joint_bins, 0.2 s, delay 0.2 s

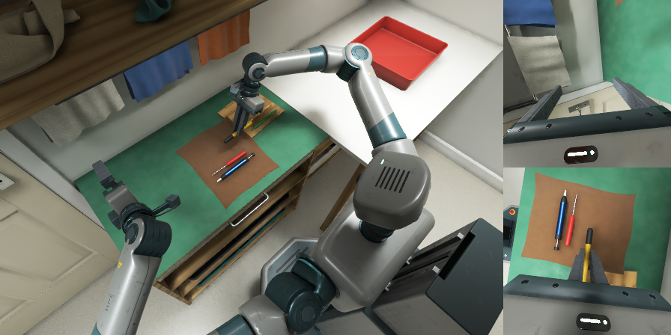R joints 107 30 -94 94 114 -76 -28, 619 -49 72, 0 34 -94, 100 2 0, 13. L joints 134 79 -100 134 65 -71 -30, 580 400 251, 91 0 -42, -42 0 -91, 128. Torso joints 457. Base. Camera 84 365 903, 39 -35 -85, -67 -74 0

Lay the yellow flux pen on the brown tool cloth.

131 120 125 140 126 139 148 21 128 128 128 128 128 128 128 255 128 128 128 128
